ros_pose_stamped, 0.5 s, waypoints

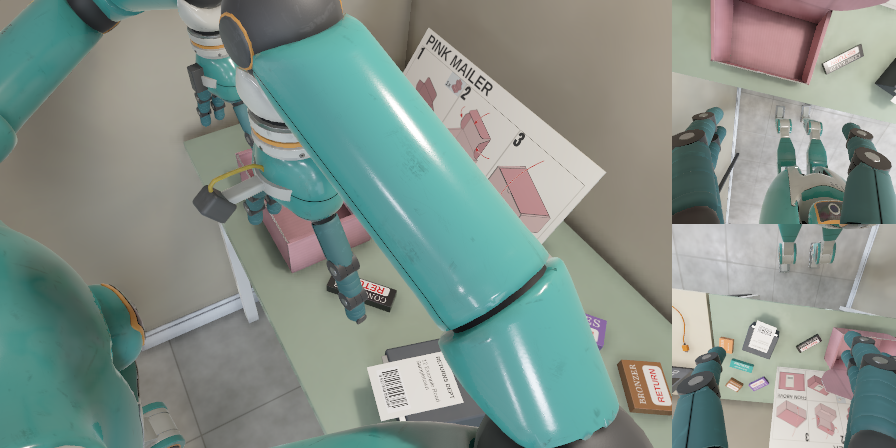R 344 -142 368, 0 0 -100, 0 100 0, 126, tips 0 -75 146, 12 74 147, -12 74 147. L 418 133 279, 0 0 -100, 0 -100 0, 126, tips 0 75 145, 12 -74 147, -12 -74 147. Base. Camera 193 -391 763, 38 51 -77, 79 -61 -1
right_pose: {position: {x: 0.3444, y: -0.1420, z: 0.3678}, orientation: {x: 0.001, y: 1.000, z: 0.000, w: 0.002}}
right_gripper: {position: 0.1261}
right_thumb: {thumb_x: 0.0000, thumb_y: -0.0749, thumb_z: 0.1456}
right_index: {index_x: 0.0115, index_y: 0.0736, index_z: 0.1467}
right_middle: {middle_x: -0.0115, middle_y: 0.0736, middle_z: 0.1467}
left_pose: {position: {x: 0.4181, y: 0.1332, z: 0.2793}, orientation: {x: 1.000, y: 0.000, z: 0.001, w: 0.001}}
left_gripper: {position: 0.1261}
left_thumb: {thumb_x: 0.0000, thumb_y: 0.0751, thumb_z: 0.1454}
left_index: {index_x: 0.0115, index_y: -0.0740, index_z: 0.1466}
left_middle: {middle_x: -0.0115, middle_y: -0.0740, middle_z: 0.1466}
base: {forward: 0.0000, left: 0.0000, turn_left: 0.000}

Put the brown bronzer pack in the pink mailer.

right_pose: {position: {x: 0.3446, y: -0.1416, z: 0.3678}, orientation: {x: 0.001, y: 1.000, z: 0.000, w: 0.002}}
left_pose: {position: {x: 0.4183, y: 0.1335, z: 0.2793}, orientation: {x: 1.000, y: 0.000, z: 0.000, w: 0.001}}
base: {forward: 0.0248, left: -0.0760, turn_left: 0.157}
